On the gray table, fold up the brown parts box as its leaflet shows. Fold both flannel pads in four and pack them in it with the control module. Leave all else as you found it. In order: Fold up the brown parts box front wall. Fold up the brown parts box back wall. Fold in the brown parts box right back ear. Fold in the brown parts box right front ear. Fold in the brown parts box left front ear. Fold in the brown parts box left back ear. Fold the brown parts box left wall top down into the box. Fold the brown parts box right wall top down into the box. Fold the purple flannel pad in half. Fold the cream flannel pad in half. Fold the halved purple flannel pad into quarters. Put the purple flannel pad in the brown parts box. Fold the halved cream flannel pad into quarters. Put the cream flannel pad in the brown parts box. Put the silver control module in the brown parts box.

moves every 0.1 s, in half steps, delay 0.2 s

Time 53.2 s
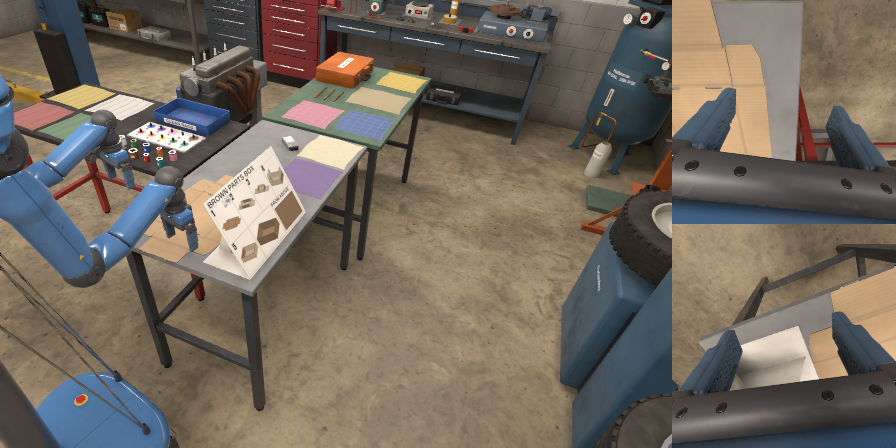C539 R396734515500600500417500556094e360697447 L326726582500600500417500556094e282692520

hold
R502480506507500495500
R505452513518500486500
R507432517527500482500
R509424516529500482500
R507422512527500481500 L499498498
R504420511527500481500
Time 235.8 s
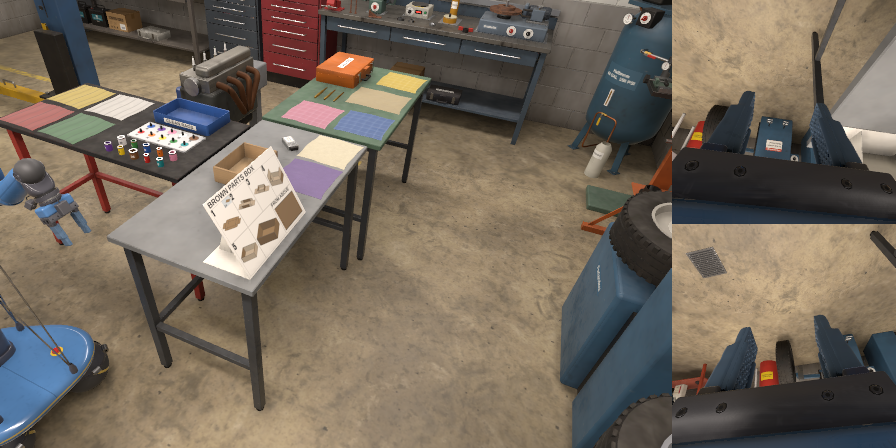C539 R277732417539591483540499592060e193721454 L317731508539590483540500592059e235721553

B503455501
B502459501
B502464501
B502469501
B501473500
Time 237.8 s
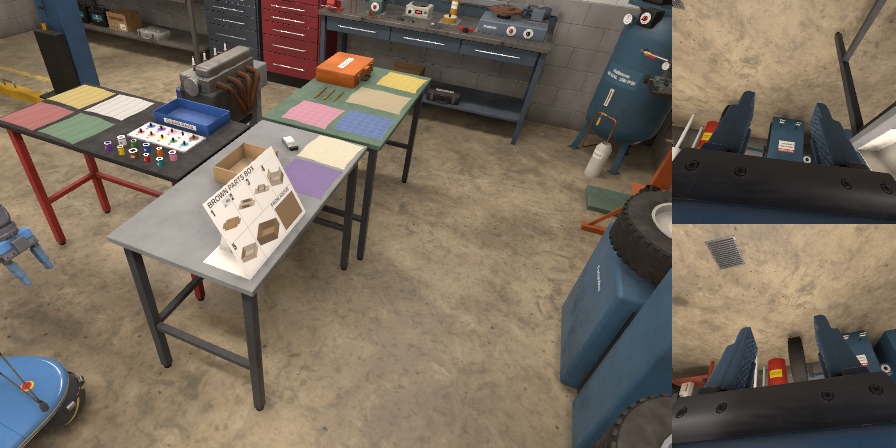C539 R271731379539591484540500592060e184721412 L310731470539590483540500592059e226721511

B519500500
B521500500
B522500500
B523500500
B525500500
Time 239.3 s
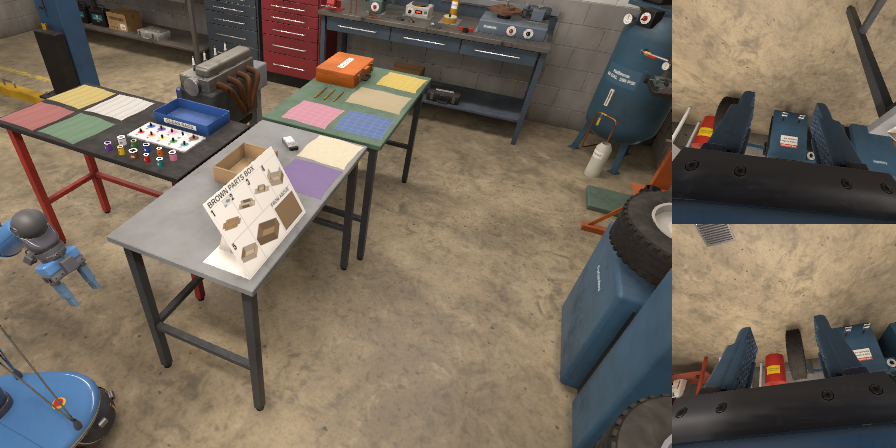C539 R309732362539591484540500592060e223721395 L349731454539590483540500592059e265721495

B538500500
B539500500
B539500500
B540500500
B541500500
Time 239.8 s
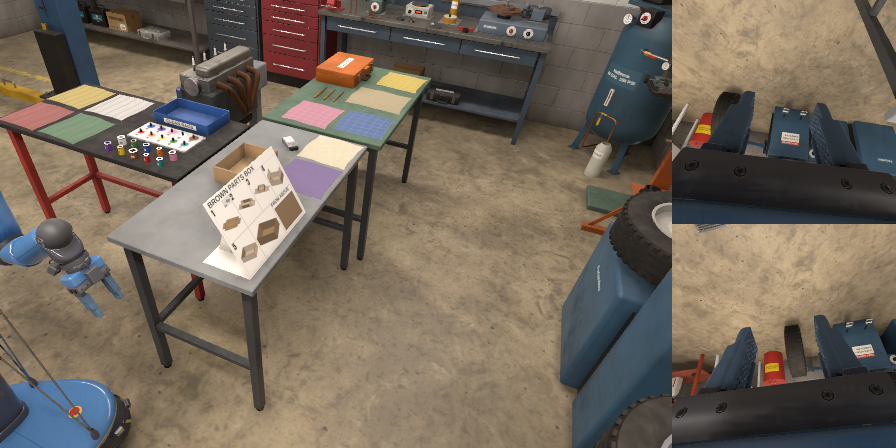C539 R330732353539591484540500592060e242721387 L370731445539590483540500592059e284721486

B542500500
B542500500
B542500500
B543500500
B543500500
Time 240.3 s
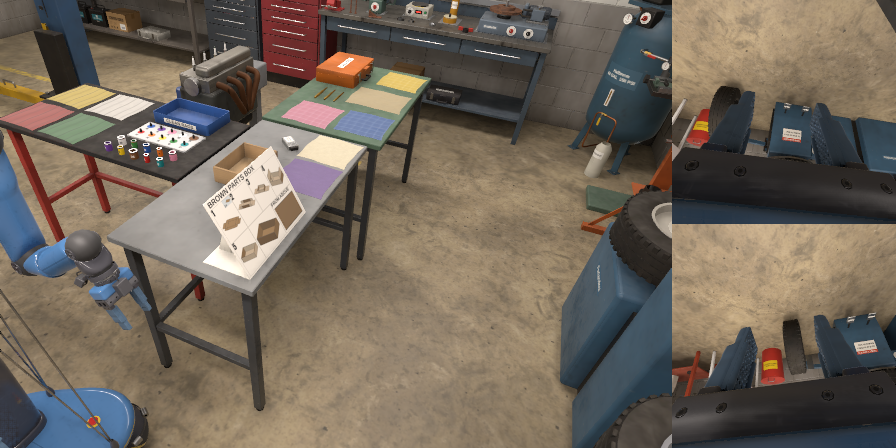C539 R352732344539591484540500592060e263721378 L391731436539590483540500592059e305721477

B543500500
B543500501
B544500501
B544500500
B544500499
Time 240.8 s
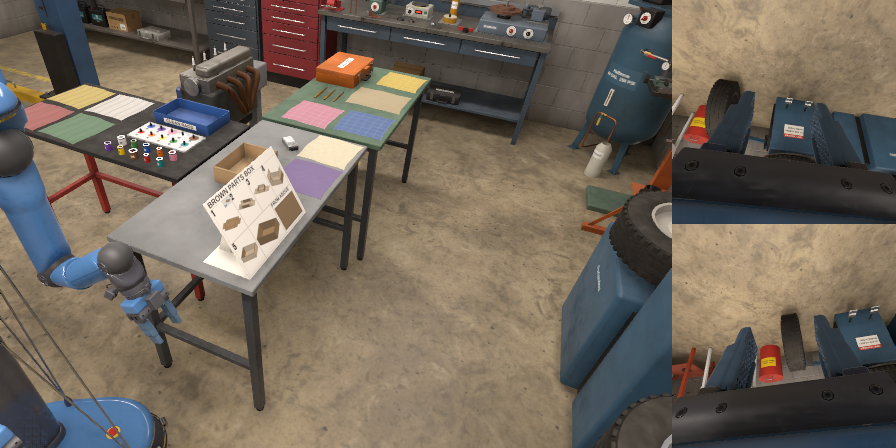C539 R374732335539591484539500592060e285721369 L413731427539590483540500592059e327721468

B543500500
B543500500
B543500500
B542500500
B542500500
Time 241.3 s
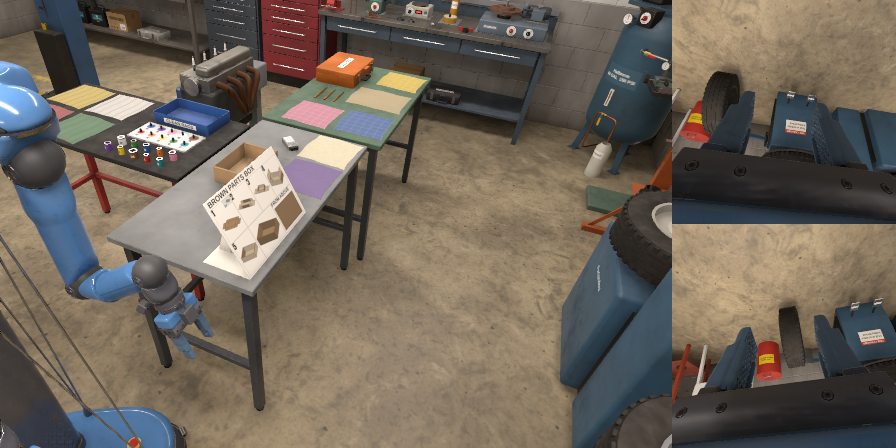C539 R396732325539591484540500592060e308721359 L436731417539590483540500592059e350721458

B542500500
B541500500
B540500500
B540500500
B539500500
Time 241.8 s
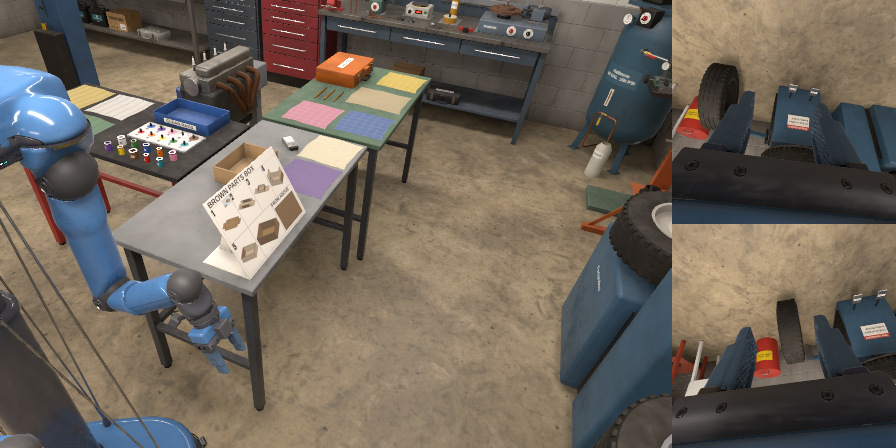C539 R418732316539591484540500592060e329721350 L457732408539590483540500592059e371721449

B538500500
B537500500
B537500500
B536500500
B534500500
